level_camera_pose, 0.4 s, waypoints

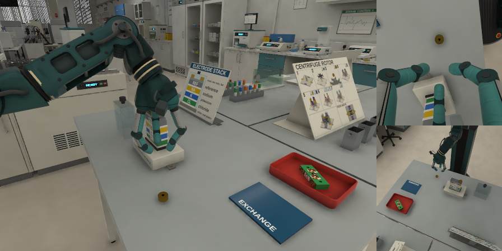R -69 248 452, -1 100 0, -96 -1 28, 37, tips 0 -27 152, 23 13 152, -23 13 152. Base. Camera 385, 0 41 91, 100 0 0
R483562363499600500404499528037t500500500i500500500m500500500 B500500500

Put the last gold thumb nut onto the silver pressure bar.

R485577354500600500402500521036t500501500i500500499m500500499
